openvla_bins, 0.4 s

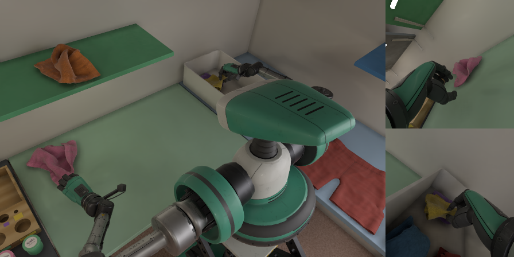R 157 -256 1528, -31 49 81, -64 -74 20, 0, tips 11 40 123, 16 57 124, 7 44 63, -10 43 56, -22 42 51. L -438 213 1067, -56 19 81, 54 82 18, 34, tips 14 -23 124, 21 -71 125, 4 -72 125, -13 -72 122, -28 -74 109. Base. Camera 1015, 9 -68 -72

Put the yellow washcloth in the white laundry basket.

133 141 132 118 138 122 0 128 128 128 128 128 128 128 128 128 128 128 128 128 128 128 128 128 128 128 128 128 89 128 128 128 128 128 128 128 128 128 128 128 128 128 128 128 128 128 128
